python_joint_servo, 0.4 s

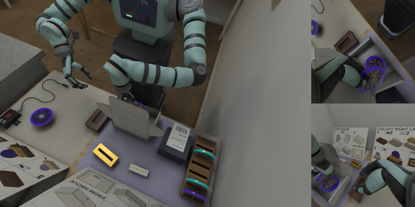R joints 50 44 -32 115 81 -79 101, 490 -43 207, -16 70 -70, 98 5 -17, 28, tips 12 19 104, 18 59 106, 3 60 105. L joints 69 38 -53 97 111 -139 35, 488 167 139, 2 75 -66, -24 64 73, 4, tips 13 -31 104, 16 -47 105, 3 -47 105. Torso joints 250. Base. Camera 792 312 704, -54 -11 -84, -36 93 10
right.servo_j([0.868, 0.766, -0.566, 2.015, 1.418, -1.385, 1.761])
right.gripper.move(0.028)
right.move_thumb(0.012, 0.019, 0.104)
right.move_index(0.018, 0.059, 0.106)
right.move_middle(0.003, 0.060, 0.105)
left.servo_j([1.196, 0.665, -0.925, 1.701, 1.944, -2.430, 0.619])
left.gripper.move(0.004)
left.move_thumb(0.013, -0.031, 0.104)
left.move_index(0.016, -0.047, 0.105)
left.move_middle(0.003, -0.047, 0.105)
torso.move(0.250)
base.move(0.000, 0.000, 0.000)

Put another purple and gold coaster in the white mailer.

left.servo_j([1.107, 0.627, -0.905, 1.673, 1.801, -2.375, 0.538])
left.gripper.move(0.000)
left.move_thumb(0.015, -0.051, 0.096)
left.move_index(0.016, -0.033, 0.099)
left.move_middle(0.004, -0.041, 0.102)
